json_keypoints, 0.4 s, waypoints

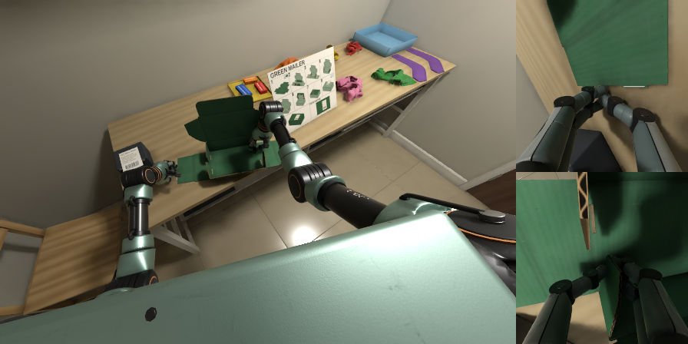R 633 -136 18, 8 19 -98, 3 98 19, 0, tips 0 0 141, 12 15 147, -12 10 147. L 611 260 14, 63 -11 -77, -71 30 -63, 0, tips 0 3 143, 12 -1 146, -12 -2 146. Base. Camera 111 -13 671, 51 -12 -85, -23 -97 0
{"right": {"points": [624.0, -159.2, 135.7, 633.2, -146.0, 16.4, 633.7, -126.4, 20.3], "thumb": [0.0, 0.2, 140.9], "index": [11.5, 15.3, 147.4], "middle": [-11.5, 10.4, 146.6]}, "left": {"points": [535.5, 273.7, 106.5, 604.0, 263.3, 8.1, 618.3, 257.2, 20.7], "thumb": [0.0, 3.3, 143.2], "index": [11.5, -0.7, 145.6], "middle": [-11.5, -2.2, 146.4]}, "base": [0.0, 0.0, 0.000]}

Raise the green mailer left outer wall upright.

{"right": {"points": [622.3, -156.7, 112.5, 628.5, -144.9, -7.2, 629.1, -125.3, -3.6], "thumb": [0.0, 16.3, 132.2], "index": [11.5, -9.8, 136.8], "middle": [-11.5, -10.6, 137.2]}, "left": {"points": [537.2, 291.8, 98.3, 604.8, 254.1, 6.1, 619.2, 251.8, 19.8], "thumb": [0.0, 2.0, 143.0], "index": [11.5, 1.7, 144.5], "middle": [-11.5, 2.7, 144.0]}, "base": [-0.1, -0.2, 0.000]}
